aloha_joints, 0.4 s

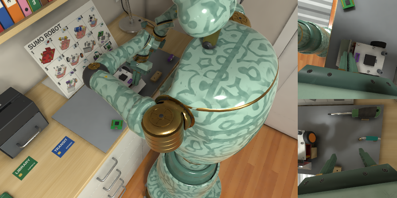R joints 113 59 -127 132 -139 67 49, 426 -235 93, 32 10 -94, 27 -96 -1, 70. L joints 89 -8 -99 86 -143 128 139, 375 -39 84, -1 36 -93, 100 0 -1, 4. Torso joints 303. Base. Camera -42 491 897, 31 -49 -82, -84 -55 1
[1.552, -0.132, -1.735, 1.506, -2.491, 2.240, 2.430, 0.04, 1.969, 1.021, -2.223, 2.295, -2.429, 1.164, 0.850, 0.64, 0.303, 0.000, 0.000, 0.000]

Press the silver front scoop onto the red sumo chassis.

[1.526, -0.136, -1.748, 1.488, -2.504, 2.218, 2.436, 0.00, 1.969, 1.022, -2.223, 2.296, -2.429, 1.164, 0.850, 0.64, 0.303, 0.000, 0.000, 0.000]
